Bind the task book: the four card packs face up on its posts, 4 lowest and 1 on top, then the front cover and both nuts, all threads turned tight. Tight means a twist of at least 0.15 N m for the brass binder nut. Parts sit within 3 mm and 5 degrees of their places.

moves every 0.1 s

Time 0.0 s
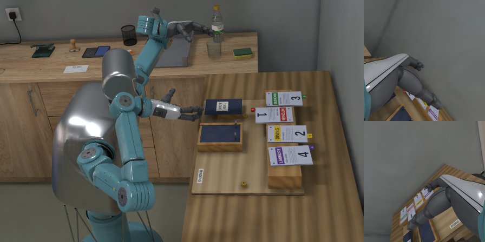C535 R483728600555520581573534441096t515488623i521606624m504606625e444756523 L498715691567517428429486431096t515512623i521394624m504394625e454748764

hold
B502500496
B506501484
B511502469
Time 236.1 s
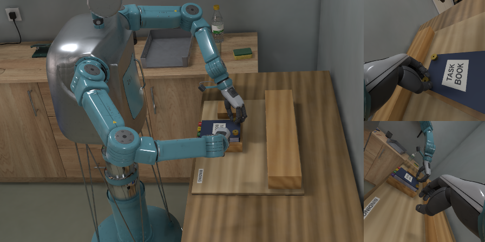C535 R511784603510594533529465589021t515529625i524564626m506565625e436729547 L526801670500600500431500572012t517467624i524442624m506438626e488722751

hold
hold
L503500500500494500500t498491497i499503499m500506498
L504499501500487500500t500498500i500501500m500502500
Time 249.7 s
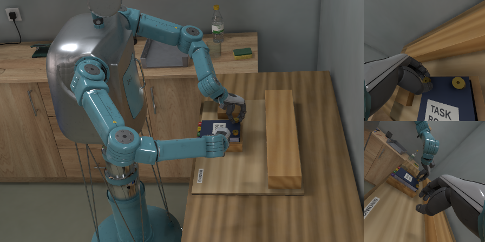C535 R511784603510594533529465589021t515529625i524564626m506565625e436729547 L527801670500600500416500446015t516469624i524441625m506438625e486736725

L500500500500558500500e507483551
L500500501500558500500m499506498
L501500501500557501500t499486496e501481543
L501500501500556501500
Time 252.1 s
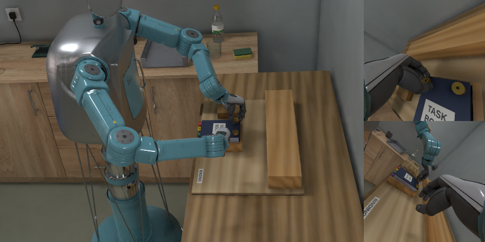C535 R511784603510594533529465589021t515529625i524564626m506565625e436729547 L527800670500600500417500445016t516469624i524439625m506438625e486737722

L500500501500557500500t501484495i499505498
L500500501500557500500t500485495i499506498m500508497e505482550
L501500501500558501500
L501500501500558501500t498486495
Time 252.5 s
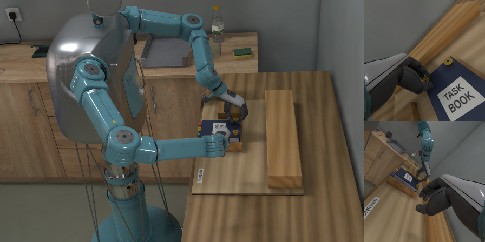C535 R511783603510594533529465589021t515529625i524564626m506565625e436729547 L526801670500600500403499524013t517467624i524441624m506438625e488730742

L501500501500556500500e500478531
L502500501499548500500
L503499501499528500500
L503499500499510500500
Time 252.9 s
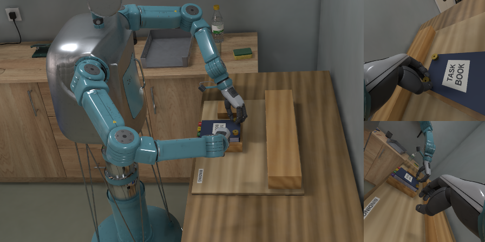C535 R511784603510594533529465589021t515529625i524564626m506565625e436729547 L526801670500600500430500571013t517467624i524441624m506438625e488723751

hold
hold
L504499500500494500500t497487496i499504499
L503499500500486500500t499494499i500502500m500503499
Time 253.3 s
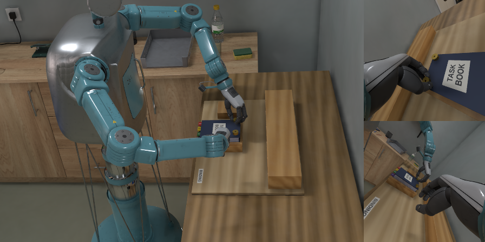C535 R511784603510594533529465589021t515529625i524564626m506565625e436729547 L526801670500600500427500569014t517468624i524441625m506438625e488723751

L503500500500469500500t501500500i500499500m500499500
L503500500500453500500t501501500m500499500e500518480
L503500501500444500500t501501500i500498500m500498500
L501499499500442499500t500501500i500498500m500498500
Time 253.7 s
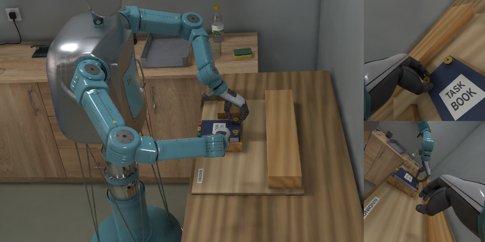C535 R511784603510594533529466589021t515529625i524564626m506565625e436729547 L527801670499600499400499510019t517471625i524439625m506436625e488730744

L501500499500441499500t500502499i500496500m500496500e498517452
L500500499500442500500t500503499i500494500m500496500
L500500499501442500500t499504500m500496500
L499500499501443501500t498498501i500501501m500503500
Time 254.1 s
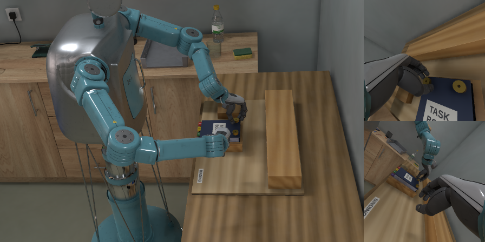C535 R511784603510594533529466589021t515529625i524564626m506565625e436729547 L527800670500600499426500433027t516475624i524433625m506432625e486737724

L499500499501446500500t499496501m500505500e486503445
L499501500500450500500t499494500
L499500500500467500500t500494500i500506500m500505500e490492464
L498501500500491500500t500494500i500506500m500501500
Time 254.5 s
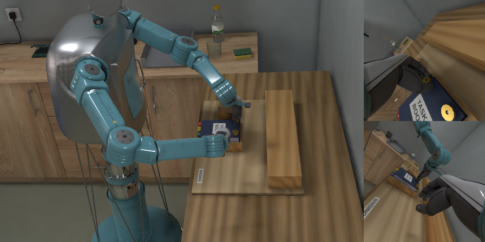C535 R511784603510594533529466589021t515529625i524564626m506565625e436729547 L527800670500600500476500403017t515469625i524438626m506436626e481737705

L501500499500518500500t500499500i500506500
L501500500500539500500t500497499i500502499m500503499e515498539
L501500500500552500500t500492497i499504498m500507497
L499501501500556500500t501485495i498506497m500509496
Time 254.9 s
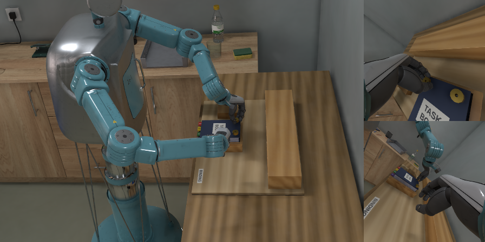C535 R511784603510594533529465589021t515529625i524564626m506565625e436729547 L527801670500600500427500432014t516468625i524441625m506438625e485735717

L499500501500557500500t500482494i498506498m500509497
L500500501500558500500
L500500501500558500500t498484495i499506498
L501500502500557500500e502482545
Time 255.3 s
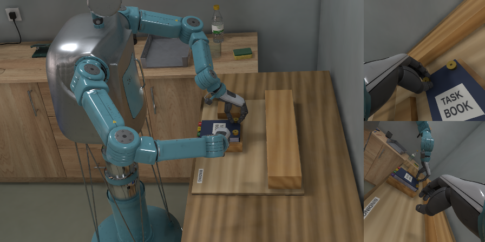C535 R511784603510594533529465589021t515529625i524564626m506565625e436729547 L526801670500600500400500508013t517467624i524442625m507438626e488731739

L501500502500557500500
L501500502500556501500
L502499501500543500500t499491497i499503499m500505498e501479515
L504499501499517499500t500499500i500501500m500501500
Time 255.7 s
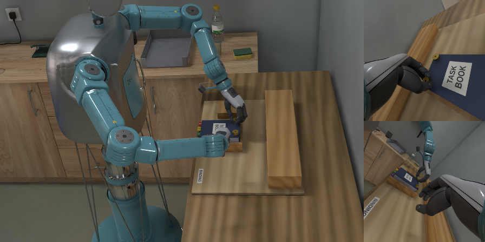C535 R511783603510594533529466589021t515529625i524564626m506565625e436729547 L526801670500600500427500568013t517468624i524442625m507438626e488723750

L503500501499489500500t500501500i500499500m500499500
L503500501500464500500t500501500i500498500m500498500e499517490
L503500501500448500500t500501500i500498500m500498500
L502500500500442499500t500502500i500498500m500497500e500520465
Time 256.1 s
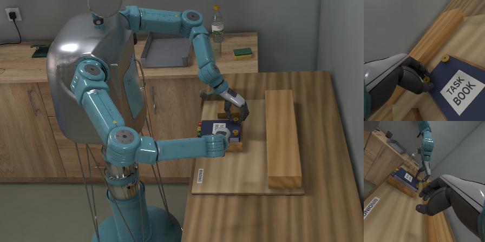C535 R511784603510594533529466589021t515529625i524564626m506565625e436729547 L527801671499600500402499521019t517471625i524439625m507436626e488728746

L501499499500442499500t499506500i500492500m500495500
L501499499500442499500t498506499i499491499e497515450
L501500499500442500500i500494500
L500500499501442500500t499501499i500498500
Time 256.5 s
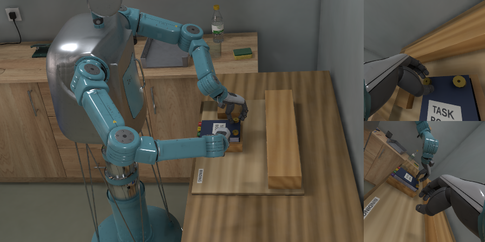C535 R511784603510594533529466589021t515529625i524564626m506565625e436729547 L527800670500600499418500442031t516477624i524431625m507431626e487735727

L499501499501444501500t499494500i500503500m500506499
L499500499500448500500t500495500i500504500e486502447
L499500500500455500500i500504500m500506499
L499500500t500496500i500504500m500505500
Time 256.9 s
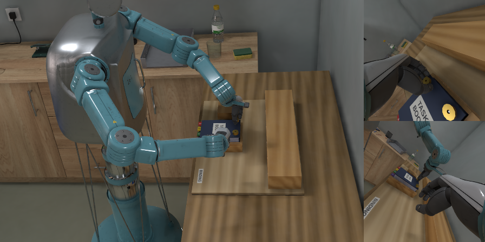C535 R511784603510594533529466589021t515529625i524564626m506565625e436729547 L527800670500600500474500403022t515472624i524435625m507436625e481737706

L499501499500501500500i500504500m499500500
L501500499500527500500t500496500i500504500
L501500500500545500500t500496500i500504500
L500500501500554500500t500496500i500504500e516495554
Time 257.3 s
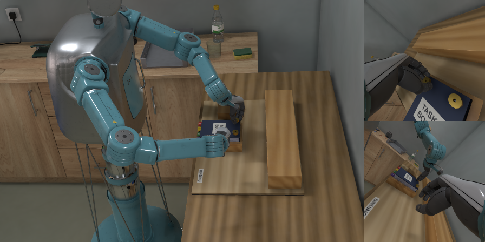C535 R511784603510594533529465589021t515529625i524564626m506565625e436729547 L527800670500600500436500423017t516469625i524439625m506436626e483738714

L499501501500557500500t500501500i500504500
L499501501500558500500i500505500e511485553
L500501502500558500500t499494498i499501499m500503499
L500500501500558500500t500486496i499503498m500505498
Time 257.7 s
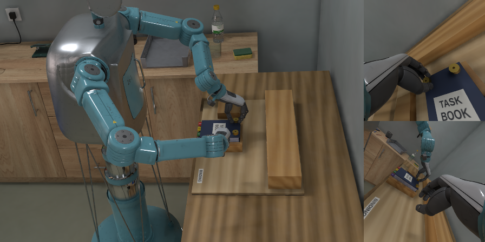C535 R511784603510594533529465589021t515529625i524564626m506565625e436729547 L527801670500600500400500495016t517469624i524441625m506437625e488732736

L500500501500558500500t501481494i498505497m500508497e500482544
L501499501500557500500t500483495
L502499501500554501500i499507498e502473521
L503499501499537500500t499486496
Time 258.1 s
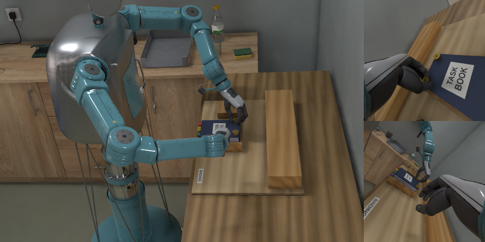C535 R511783603510594533529465589021t515529625i524564626m506565625e436729547 L526801670500600501426499567013t518467624i524440625m506438625e488724750

hold
L503498500499503500500t499485495
hold
L503499500
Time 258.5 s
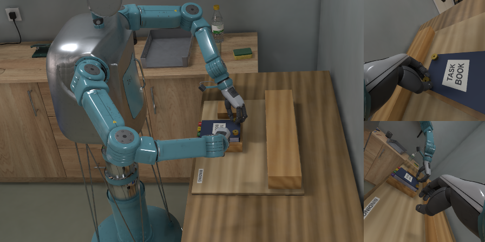C535 R511784603510594533529466589021t515529625i524564626m506565625e436729547 L526801670500600500431500572013t518467624i524441625m506438625e488722751

L503499500500498499500t499491498i499504499m500503499
L503499500500493499500t500498500i500501500m500501500
L503499500500483500500t500501500i500499500m500499500
L503500500500465500500t500501500i500498500m500498500
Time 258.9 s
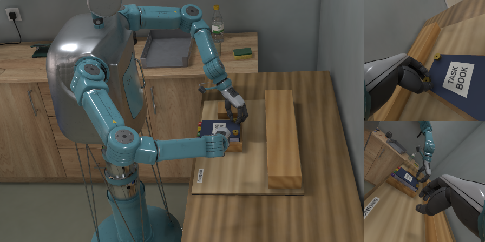C535 R511783603510594533529466589021t515529625i524564626m506565625e436729547 L526801670500600500419500559017t518470625i524440625m506437625e488724750

L502500500500449500500t500501500i500497500m500497500e500520477
L501500499500443500500t500501499i500497500m500497500
L501499499500442499500t500504499i500493500m500495500e500517456
L501500499500442499500t499504499m500497500
